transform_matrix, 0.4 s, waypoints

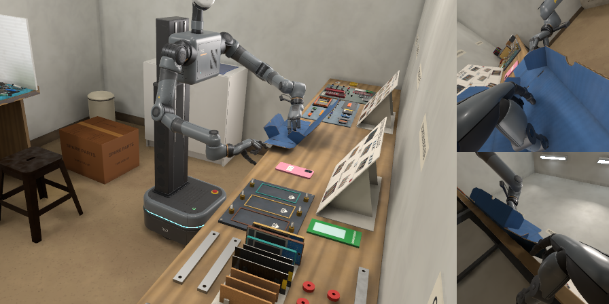R 585 -247 795, 71 45 -55, 37 44 82, 50, tips 17 1 124, 28 90 125, 6 44 75, -13 40 67. L 641 26 840, 21 3 -98, -21 98 -2, 43, tips 18 -6 124, 27 -88 124, 6 -44 73, -13 -41 65. Base. Camera 1229 -1763 1574, -43 80 -43, 86 50 7
right matrix: -0.606 0.366 0.706 0.585 0.782 0.436 0.445 -0.247 -0.145 0.822 -0.551 0.795; gripper: 0.050; thumb: 0.017 0.001 0.124; index: 0.028 0.090 0.125; middle: 0.006 0.044 0.075; ring: -0.013 0.040 0.067
left matrix: -0.955 -0.210 0.212 0.641 -0.209 0.978 0.026 0.026 -0.213 -0.020 -0.977 0.840; gripper: 0.043; thumb: 0.018 -0.006 0.124; index: 0.027 -0.088 0.124; middle: 0.006 -0.044 0.073; ring: -0.013 -0.041 0.065
base: 0.000 0.000 0.000

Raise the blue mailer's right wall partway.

right matrix: -0.723 0.341 0.601 0.593 0.681 0.497 0.537 -0.232 -0.116 0.798 -0.592 0.844; gripper: 0.008; thumb: 0.018 0.032 0.121; index: 0.025 0.059 0.121; middle: 0.006 0.044 0.071; ring: -0.013 0.040 0.063
left matrix: -0.955 -0.214 0.206 0.644 -0.210 0.977 0.042 0.031 -0.210 -0.003 -0.978 0.826; gripper: 0.044; thumb: 0.017 -0.005 0.124; index: 0.027 -0.088 0.125
